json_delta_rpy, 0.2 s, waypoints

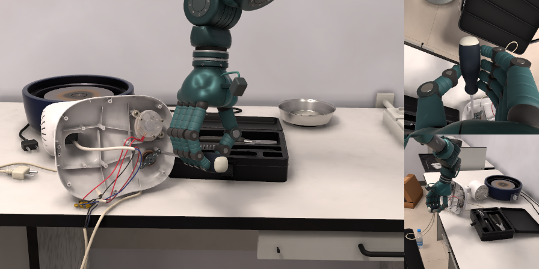R 413 388 130, -26 3 -96, -45 88 15, 24, tips 0 -23 145, 35 19 146, 12 19 146, -12 18 146, -35 16 146. Camera -571 403 510, 94 -1 -33, 0 -100 2

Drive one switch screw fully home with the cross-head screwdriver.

{"arm": {"position": {"x": 2.3, "y": -1.4, "z": 0.2}, "rotation": {"roll": 5.9, "pitch": 3.2, "yaw": -1.3}, "grip": 0.07, "thumb": {"thumb_x": 0.0, "thumb_y": 27.5, "thumb_z": -11.3}, "index": {"index_x": 0.0, "index_y": -12.4, "index_z": -4.5}, "middle": {"middle_x": 0.0, "middle_y": -14.3, "middle_z": -5.3}, "ring": {"ring_x": 0.0, "ring_y": -10.9, "ring_z": -3.9}, "little": {"little_x": 0.0, "little_y": -9.8, "little_z": -3.3}}}
